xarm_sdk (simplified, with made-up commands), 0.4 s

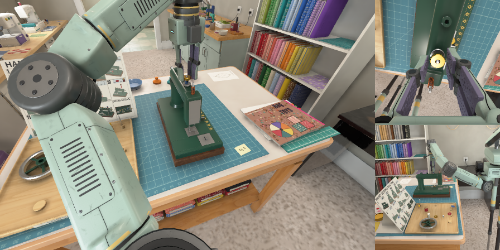R 688 -162 264, 0 0 -100, 24 -97 0, 30. Base. Head -17 43. Camera 235 -24 481, 70 -22 -68, -30 -96 0
arm.set_servo_cartesian([687.5, -162.1, 264.3, -180.0, 0.1, 14.2])
arm.set_gripper_position(214)
base.move(0.0, 0.0, 0.0)
head.move(-17.2, 43.1)

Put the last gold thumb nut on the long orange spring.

arm.set_servo_cartesian([687.3, -159.4, 269.8, -180.4, -0.6, 14.5])
arm.set_gripper_position(227)
base.move(-0.1, -0.1, 0.0)
